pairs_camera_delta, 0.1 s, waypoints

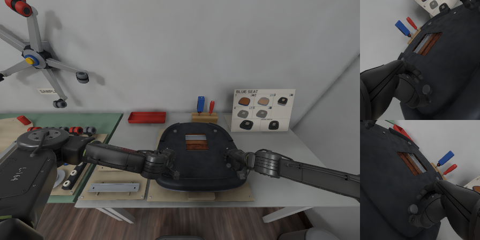R 236 207 569, -2 72 69, -31 -66 68, 37, tips 13 15 104, 20 64 105, 5 65 106, -8 34 56, -18 33 50. L -43 207 567, 0 72 70, -31 66 -68, 37, tips 13 -15 104, 20 -64 105, 5 -64 106, -8 -34 56, -18 -33 50. Base. Head 0 42. Camera 1439, 0 -74 -67

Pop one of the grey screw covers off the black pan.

R: position x=-1 y=+13 z=+10 rotation rx=+0.1 ry=+0.1 rz=-0.7 grip=+1 thumb thumb_x=+0 thumb_y=+0 thumb_z=+0 index index_x=+0 index_y=+0 index_z=+0 middle middle_x=+0 middle_y=-1 middle_z=-1 ring ring_x=+0 ring_y=+0 ring_z=+0 little little_x=+0 little_y=+0 little_z=+0 | L: position x=+0 y=+12 z=+10 rotation rx=-0.4 ry=+0.1 rz=-0.8 grip=+1 thumb thumb_x=+0 thumb_y=+0 thumb_z=+0 index index_x=+0 index_y=+0 index_z=+0 middle middle_x=+0 middle_y=+1 middle_z=-1 ring ring_x=+0 ring_y=+0 ring_z=-1 little little_x=+1 little_y=+0 little_z=+0 | base forward=+0 left=+0 turn_left=+0.0 | head pan=+0.4 tilt=+0.3
